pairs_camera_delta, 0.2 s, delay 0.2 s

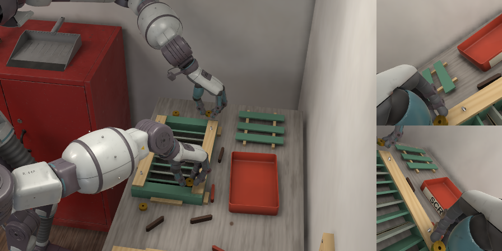R 4 163 1520, 0 78 62, 92 -24 31, 17, tips 22 37 153, 34 74 155, 9 75 155. L 73 -51 1785, 1 78 63, -98 -11 14, 16, tips 21 -38 153, 34 -74 155, 9 -75 154. Base. Camera 1167, -1 -78 -63

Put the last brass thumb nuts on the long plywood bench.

R: position x=-41 y=+40 z=-32 rotation rx=+0.1 ry=+23.7 rz=+18.2 grip=-15 thumb thumb_x=+1 thumb_y=+15 thumb_z=-4 index index_x=-1 index_y=-5 index_z=-2 middle middle_x=+0 middle_y=-8 middle_z=-4 | L: position x=-10 y=-24 z=+60 rotation rx=+0.0 ry=-0.1 rz=+0.1 grip=-15 thumb thumb_x=+2 thumb_y=-13 thumb_z=-3 index index_x=-2 index_y=+9 index_z=-3 middle middle_x=+0 middle_y=+3 middle_z=-1 | base forward=+0 left=+0 turn_left=+0.0
